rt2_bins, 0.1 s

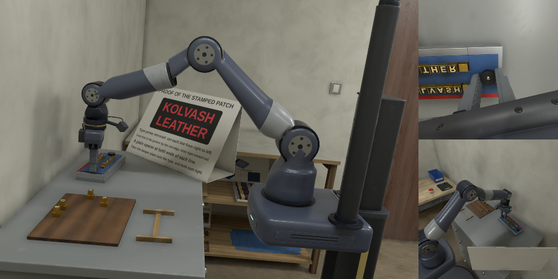R 669 -40 993, 1 0 -100, -17 99 0, 24. Base. Camera 377 1059 1379, -5 -97 -23, -99 2 11

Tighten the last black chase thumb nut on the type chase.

0 128 128 128 128 128 127 164 128 128 128
